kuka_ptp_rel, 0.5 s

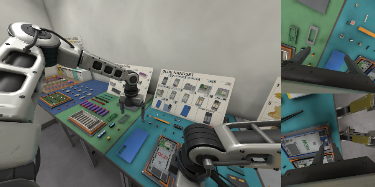R joints 106 12 -109 120 -84 69 16, 286 2 38, 0 0 -100, -100 1 0, 27. L joints -45 137 30 101 120 -62 42, 448 289 85, 0 0 -100, 15 -99 0, 110. Torso joints 319. Base. Camera 119 46 422, 77 45 -46, 50 -87 0

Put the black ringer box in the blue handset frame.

R: PTP_REL {A1 0.65, A2 13.63, A3 -2.71, A4 -9.46, A5 3.21, A6 2.87, A7 -23.68}
